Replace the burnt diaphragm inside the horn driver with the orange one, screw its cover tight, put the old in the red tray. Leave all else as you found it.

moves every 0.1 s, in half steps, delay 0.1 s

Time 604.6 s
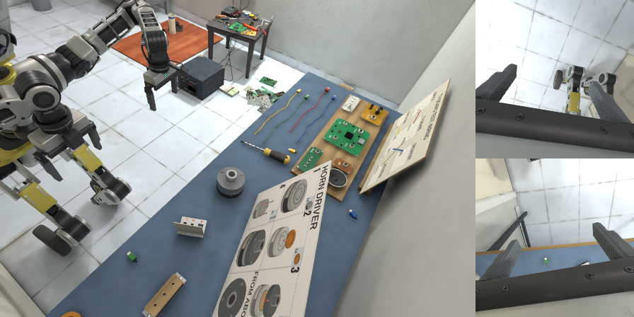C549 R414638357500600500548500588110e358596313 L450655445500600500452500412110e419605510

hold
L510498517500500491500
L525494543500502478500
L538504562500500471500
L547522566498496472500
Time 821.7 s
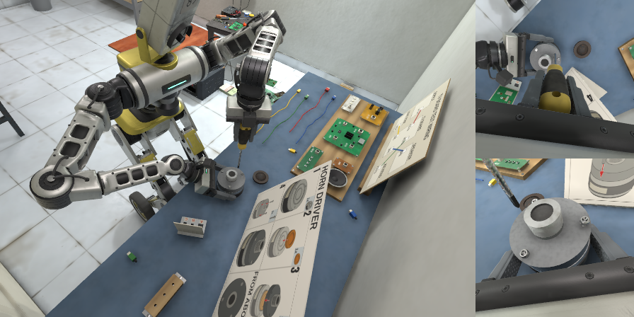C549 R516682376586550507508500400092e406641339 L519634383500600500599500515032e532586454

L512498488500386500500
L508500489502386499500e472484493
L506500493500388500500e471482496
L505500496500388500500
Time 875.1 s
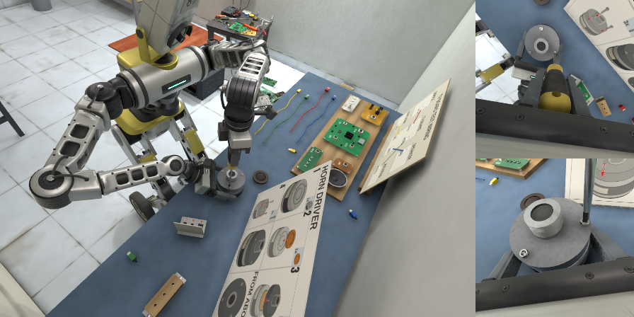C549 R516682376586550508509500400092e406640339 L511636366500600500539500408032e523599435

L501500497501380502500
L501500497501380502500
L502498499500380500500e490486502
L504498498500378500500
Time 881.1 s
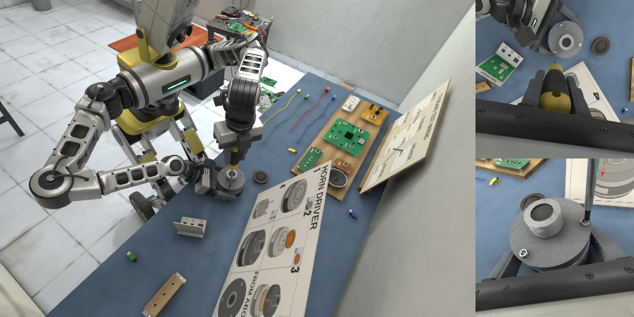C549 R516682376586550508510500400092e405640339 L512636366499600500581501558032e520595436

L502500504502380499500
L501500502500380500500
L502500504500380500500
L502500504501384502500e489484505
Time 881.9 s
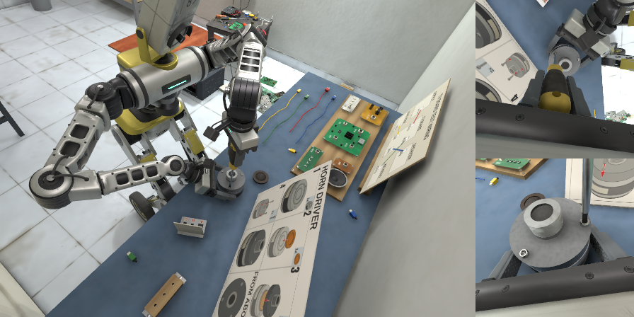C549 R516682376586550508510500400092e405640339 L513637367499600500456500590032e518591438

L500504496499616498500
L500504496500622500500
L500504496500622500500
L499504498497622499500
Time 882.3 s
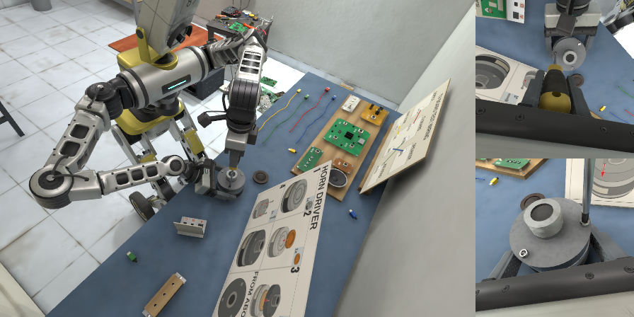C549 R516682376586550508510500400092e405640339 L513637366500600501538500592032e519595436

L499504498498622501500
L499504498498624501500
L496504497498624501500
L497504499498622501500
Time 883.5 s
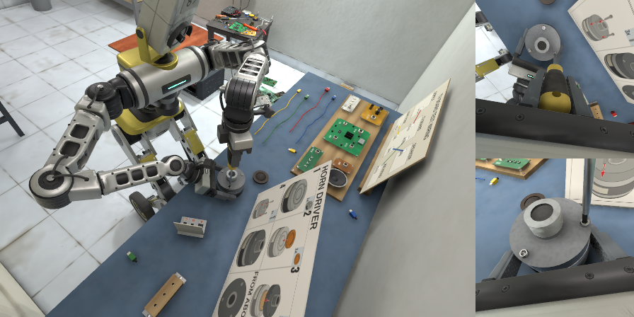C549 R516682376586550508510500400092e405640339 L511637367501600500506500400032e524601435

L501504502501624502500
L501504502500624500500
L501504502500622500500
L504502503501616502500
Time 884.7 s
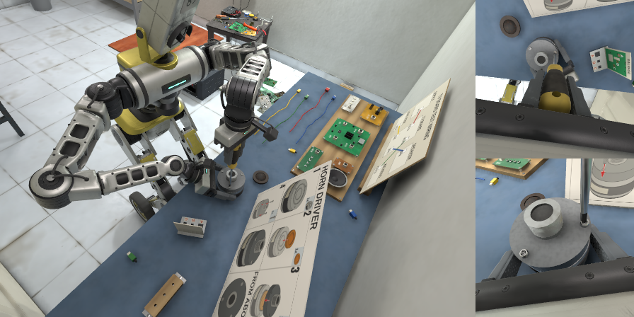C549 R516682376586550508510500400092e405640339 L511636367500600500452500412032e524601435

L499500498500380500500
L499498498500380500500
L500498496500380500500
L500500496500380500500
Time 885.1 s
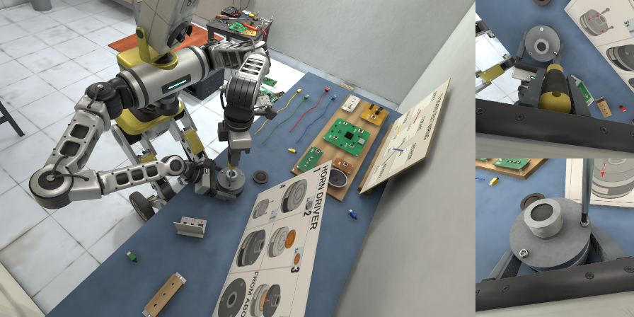C549 R516682376586550508510500400092e405640339 L511636367500600500528500404032e523600435

L501500497500380500500
L502500499500380500500e493486503
L504500498500380500500
L504498498500378500500
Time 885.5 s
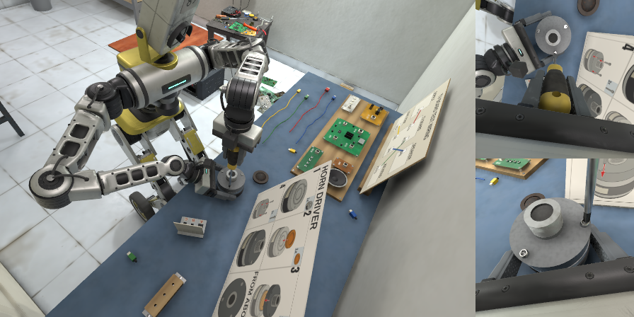C549 R516682376586550508510500400092e405640339 L512636366500600500596500472032e521597436

L503500501500378500500
L503500501500380500500
L503500501500380500500
L503498501501380502500
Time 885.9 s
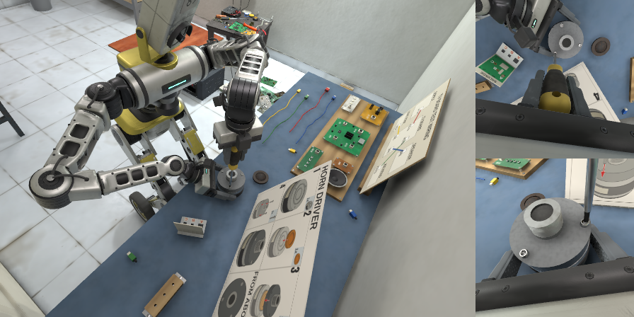C549 R516682376586550508510500400092e405640339 L512636366500600500587500549032e521596436

L501500502501380502500
L502500504502380499500e487484506
L502500504502380499500
L501498502500388500500
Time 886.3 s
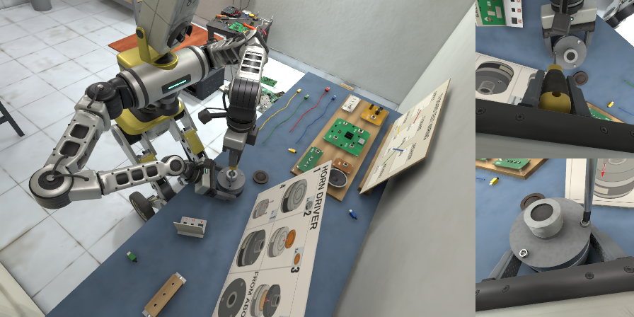C549 R516682376586550508510500400092e406640339 L513636366500600500505500600032e519593437

L500498500500430500500
L500500500500474500500
hold
hold
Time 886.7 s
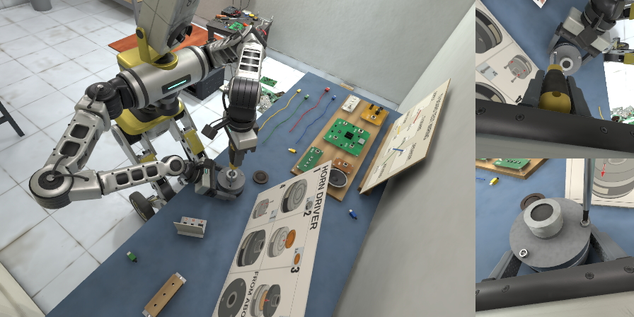C549 R516682376586550508510500400092e405640339 L513636366500600500463500593032e518592438

L501504502500484500500
L501508502500478500500
L502506499500528500500
L501504497500588500500
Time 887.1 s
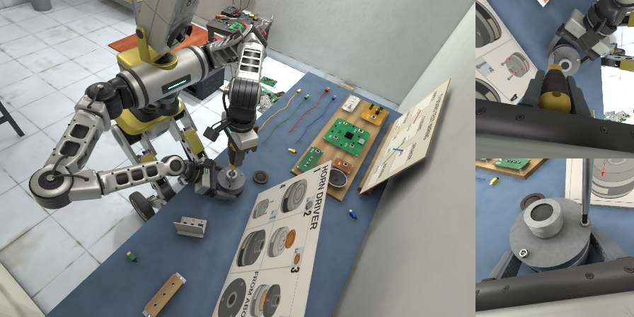C549 R516682376586550508510500400092e405640339 L513637367499600500455500589032e518591438

L500504496499616498500
L498504496499622498500
L498504496500622500500
L498504496498622501500
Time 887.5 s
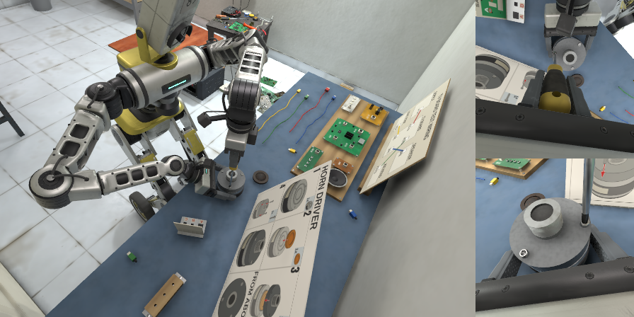C549 R516682376586550508510500400092e405640339 L512637366500600500538500592032e520595436

L499504498498622501500
L499504498498622501500e506506499
L497504499498622501500
L496504497498624501500
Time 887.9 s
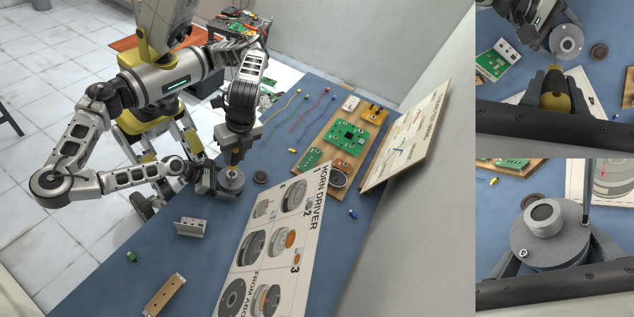C549 R516682376586550508510500400092e405640339 L512637366500600500592500539032e521597436

L497504499498624501500
L496504500498622501500
L496504502498622501500
L498504501498622501500
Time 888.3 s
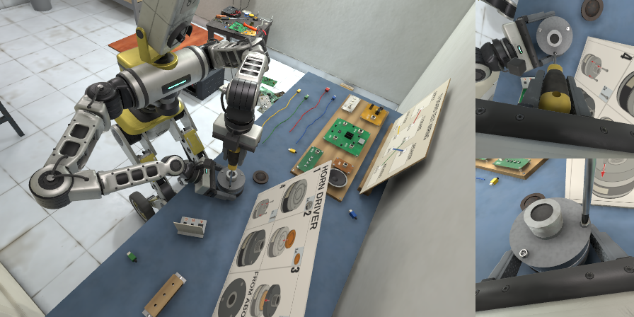C549 R516682376586550508510500400092e405640339 L512637366500600500582500442032e523599435

L498504501499622503500
L498504501500624500500
L498504501500624500500
L499504503501622502500
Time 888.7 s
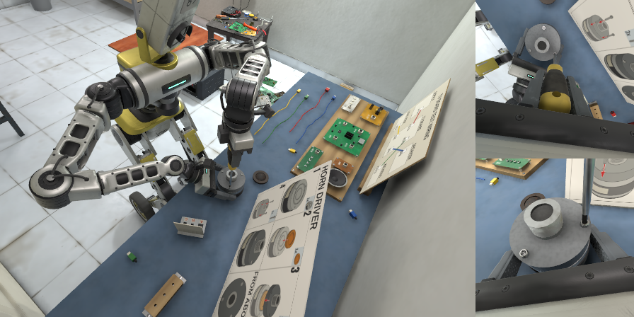C549 R516682376586550508510500400092e405640339 L511637367501600500506500400032e524601435

L501504502501622502500
L502504504501622502500
L502504504501622502500e505502502
L503502501500618500500
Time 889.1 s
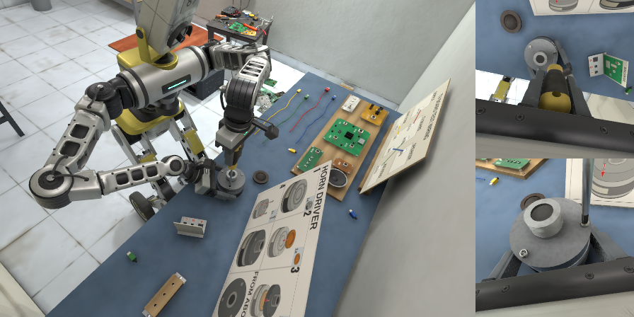C549 R516682376586550508510500400092e405640339 L512637367500600499426500433032e526602435

L501498502500590500500
L500494500500546500500
L498494501502474499500
L497496499503412501500
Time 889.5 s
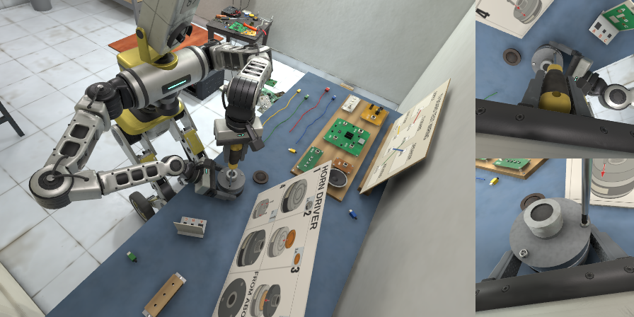C549 R516682376586550508510500400092e405640339 L512636367500600500403500477032e525602435

L497500499500386500500
L499500498500380500500
L499498498500380500500
L499498498500380500500
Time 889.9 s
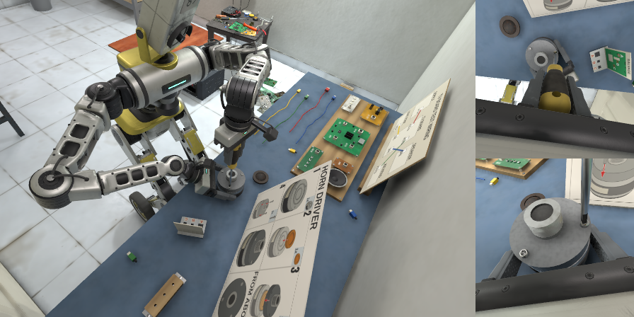C549 R516682376586550508510500400092e405640339 L512636367500600500453500412032e524601435

L499500498500380500500
L498500496501380502500
L498500496500380500500
L501500497500380500500
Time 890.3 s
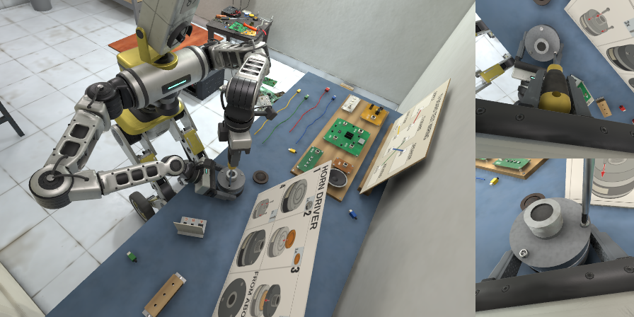C549 R516682376586550508510500400092e405640339 L511636366500600500528500404032e523600435

L501500497500380500500
L504498498500380500500e490486502
L502500499500380500500
L502500499500380500500
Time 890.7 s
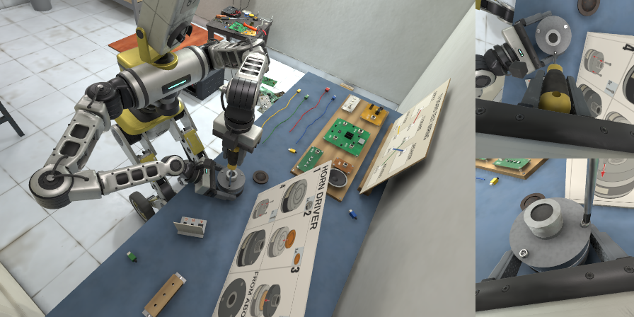C549 R516682376586550508510500400092e405640339 L512636366500600500592500462032e522598435

L504500498500380500500
L504500498500378500500
L503500501500378500500
L503500501500380500500
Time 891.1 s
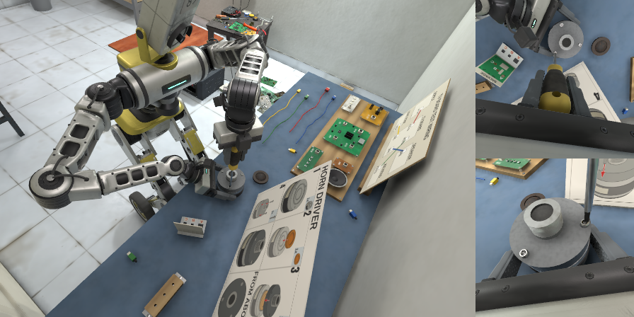C549 R516682376586550508510500400092e405640339 L512636366500600500581500558032e520596436

L503500501501380502500
L502498504501380502500
L499498503500380500500e490482507
R500500500500500500490 L500500504502386499500
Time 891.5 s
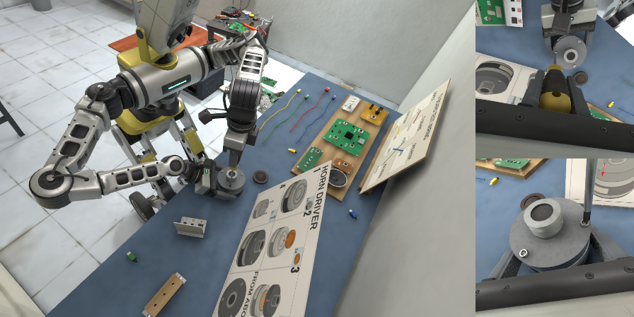C549 R516682376586550508510500400092e405640339 L513636366500600499505501600032e519593438

L501504502502414499500
L500508500500454500500
L500506500500524500500
L501504497500586500500
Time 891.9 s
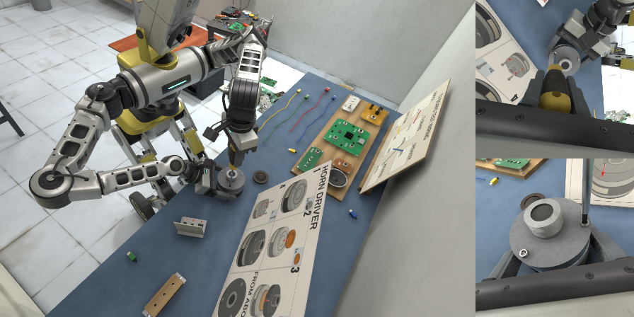C549 R516682376586550508510500400092e405640339 L512637367500600500458500591032e519592438

L501504497500616500500
L500504496498622501500
L500504496498624501500
L498504496498624501500
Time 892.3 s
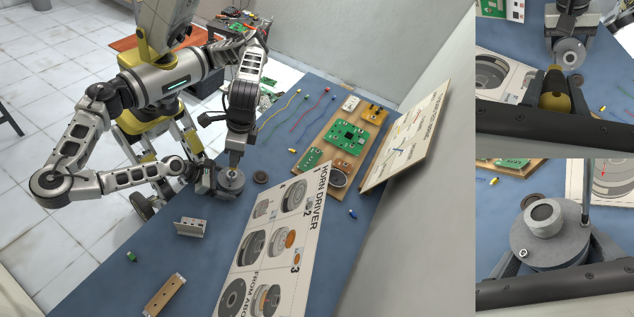C549 R516682376586550508510500400092e405640339 L513637366500600500528500596032e520595437

L496504497497622499500
L497504499497622499500e508504498
L497504499498622501500
L497504499498624501500
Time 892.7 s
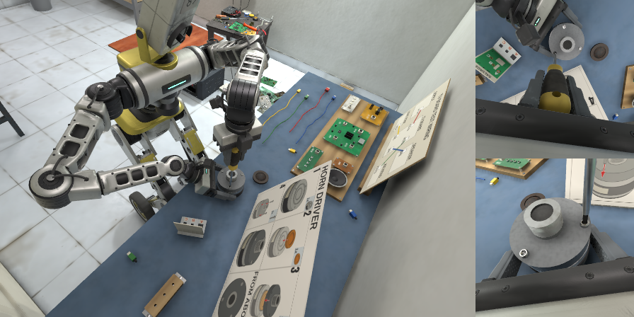C549 R516682376586550508510500400092e405640339 L512637366500600500596500528032e522597436

L497504499498624501500
L497504499500622500500
L497504499500622500500
L498504501498624501500
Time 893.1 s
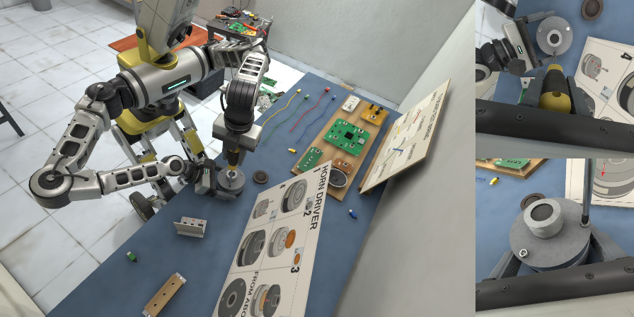C549 R516682376586550508510500400092e405640339 L511637366501600500582500442032e523599435

L499504503499624503500
L499504503501624502500
L499504503500624500500
L501504502500624500500e507506501
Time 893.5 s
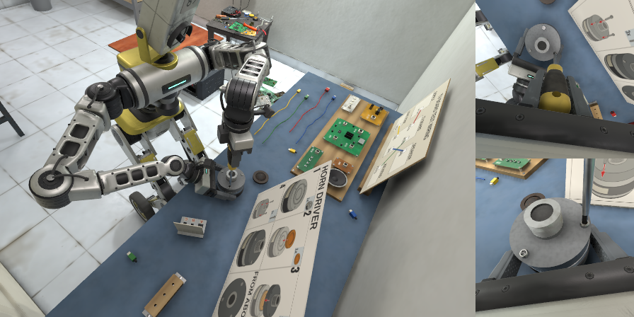C549 R515682376586550508510500400092e406640339 L511637367501600500506500400032e525601435

L501504502501624502500
L501504502500626500500
L501504502500626500500
L503504501500618500500
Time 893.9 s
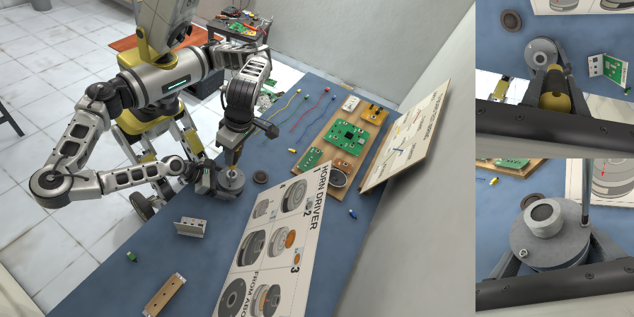C549 R515682376586550508510500400092e406640339 L512637367500600499427500432032e526603435

L503504501500578500500
L500504500500534500500
hold
hold
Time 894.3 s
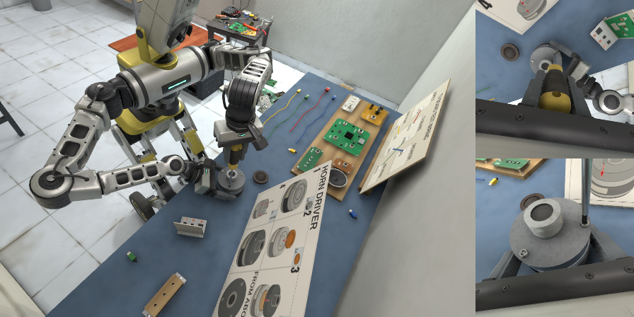C549 R516682376586550508509500400092e406640339 L512637367499600499405499467032e526604435

R501500502498498501518 L500504500502496499500
L498502501502482499500
L498494501502484499500
L500484500
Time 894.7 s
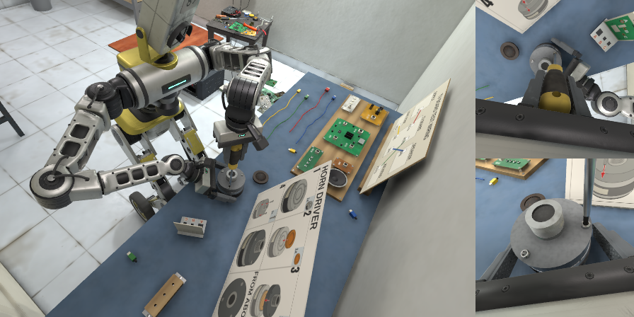C549 R516682376586550508509499400110e406640339 L512637367500600500408500460032e526603435

R499498498 L501470502500496500500
R497494499 L503462501500486500500
R487480500 L509468500500456500500
R478466500 L513478500500424500500
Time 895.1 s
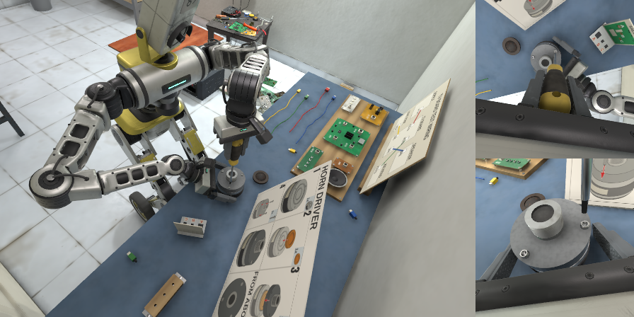C549 R515681376586550508510499400110e404639339 L512631367500600500412500452032e522600434

R472458498 L519484502500404500500
R472454498 L521486503500396500500
R477454498 L520488504501394502500
R482454500500498500496 L519490507500394504500
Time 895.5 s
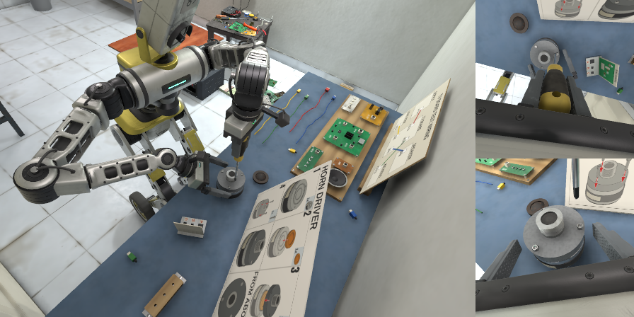C549 R509672376586550508509499400110e397633340 L516627368500600500466500406032e522599435

R486454504501496502500 L518492509499396507500
R492456506499496503495 L515494513500396509500e525488524
R501458506499494503500e499464503 L515498517502398513500
R506458508499492503494 L514500520502398514500
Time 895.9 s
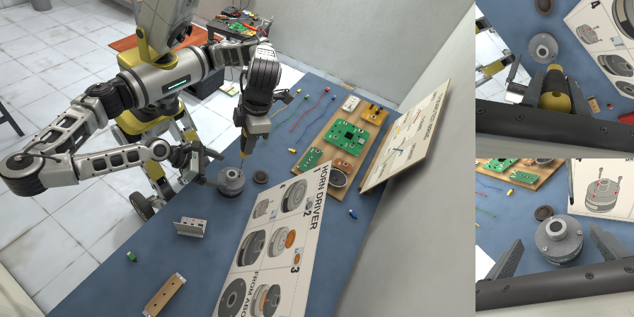C549 R507663376585551509512499401101e395628341 L519626369496600498533499405032e525597438

R512458512499492503500 L513502523504400518500
R517458512497490504495 L511504524506400522500
R519458511498490505500 L511504524507400523500
R517460512500490504494 L511504524509402524500
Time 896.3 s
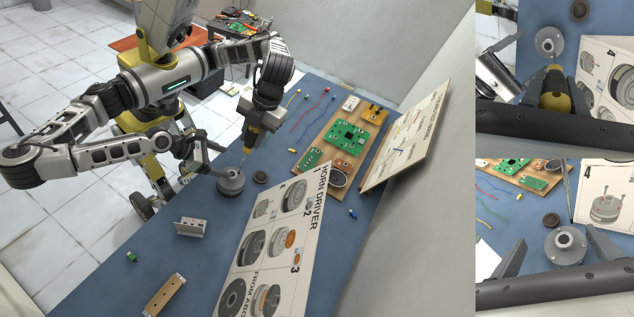C549 R510653379583553515519498402090e399620341 L522627375484598493592512462032e537597448

R517460512499490503500 L511504524515404526500
R517458512499490503494 L512504525517404527500e531494543
R517458512499490503500 L512502525520404528500e528492546
R517458512499490503494 L512502525523404529500e526494545
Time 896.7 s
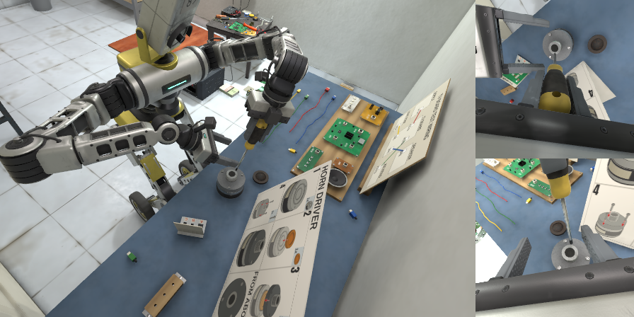C549 R513644381580556521526499403078e403615341 L525628380473595487590530533032e544596458

R517460512499490503500 L511504524526406532500
R517460512499490503494 L511502524529408533500
R515458513499490503500 L512502525531410534500
R515458513499490503494 L512504525534412535500
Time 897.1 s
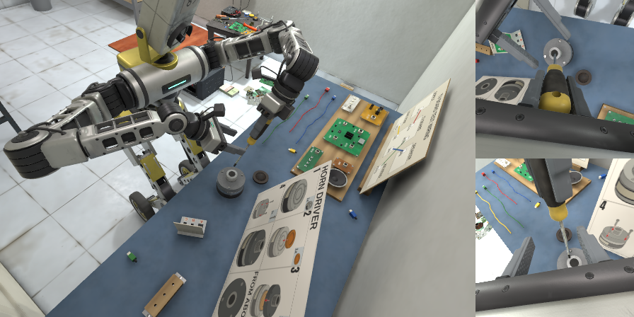C549 R517635384577558527534499406066e409611342 L527628385461590482538534586032e549596467

R517458512498488501500 L512504525537412536500
R517462512500490500500e525484506 L511502524536420534500
R511476508500494500500e513486505 L507500514522450523500
L503500505509482509500
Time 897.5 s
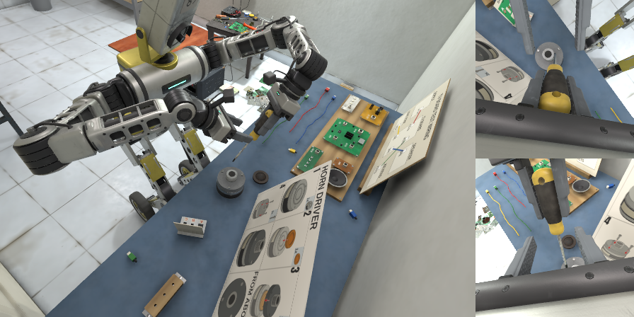C549 R520627387574559532540498409060e414608343 L530629390452584477474512596032e552596475

hold
hold
R521518508500500500495
R539532517
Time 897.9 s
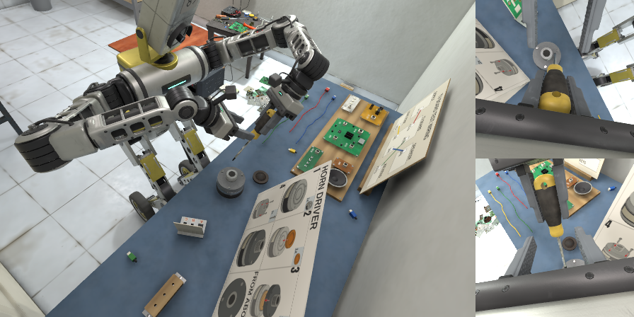C549 R521626387574559532541498409059e415608343 L530629391451584477471510595032e552596474

R538532515 L500500500
R525520510
R514510507
R509508505
